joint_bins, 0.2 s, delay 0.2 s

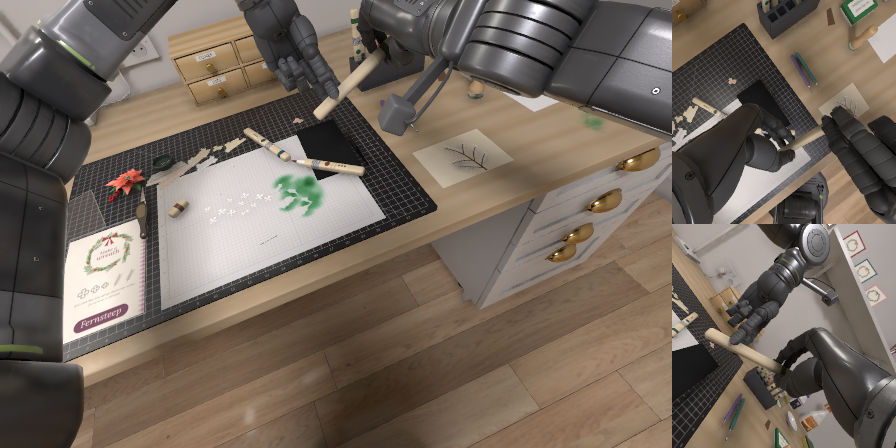R joints 114 10 -82 86 -141 35 -146, 657 183 191, 62 35 -70, 27 75 61, 11, tips 15 33 124, 23 59 126, 6 59 125, -10 41 58, -22 41 53. L joints 121 48 -80 73 107 -96 74, 606 243 152, -35 -67 -66, -64 -34 69, 7, tips 15 -33 125, 25 -54 127, 6 -56 125, -10 -43 56, -22 -42 51. Torso joints 90. Camera 237 39 388, 51 34 -79, 40 -91 -14

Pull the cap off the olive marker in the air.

129 129 127 127 131 127 126 0 128 128 128 128 128 128 128 128 128 127 129 128 128 128 128 127 130 128 130 128 128 128 0 128 128 128 128 128 128 128 128 128 128 128 128 128 128 128 128
